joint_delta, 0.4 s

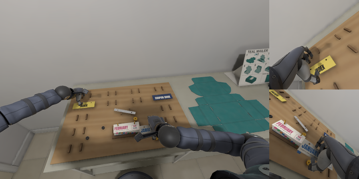R joints 26 45 -69 139 4 -94 75, 353 -129 973, 0 0 -100, 100 0 0, 24, tips 16 19 106, 16 74 108, 6 43 69, -10 41 62, -21 39 56. L joints 66 48 -90 82 45 -44 54, 637 282 943, 0 0 -100, -100 0 0, 37, tips 15 -11 113, 15 -83 114, 6 -43 74, -10 -41 66, -22 -39 59. Torso joints 839. Base. Camera 129 -11 1550, 67 -9 -73, -13 -99 0

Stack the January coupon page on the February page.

R526360458441463420502498t500501500i500499500m500500501r499501499l500500500 L500500500501500499501501t500500500i500500501m500500499r500500499l500500499 B500500500
